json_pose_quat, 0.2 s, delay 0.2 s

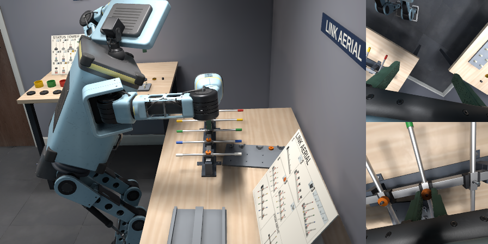R 480 -109 866, 0 0 -100, 34 94 0, 19. L 290 356 1136, 0 0 -100, 0 100 0, 110. Base. Camera 37 -1468 1628, 21 86 -46, 96 -27 -7
{"right": {"position": [0.480, -0.109, 0.866], "rotation": [0.001, -0.172, -0.985, 0.001], "gripper": 0.019}, "left": {"position": [0.290, 0.356, 1.136], "rotation": [0.000, 0.000, 1.000, 0.000], "gripper": 0.110}, "base": [0.000, 0.000, 0.000]}

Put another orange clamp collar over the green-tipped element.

{"right": {"position": [0.480, -0.109, 0.862], "rotation": [0.002, -0.172, -0.985, 0.001], "gripper": 0.000}}
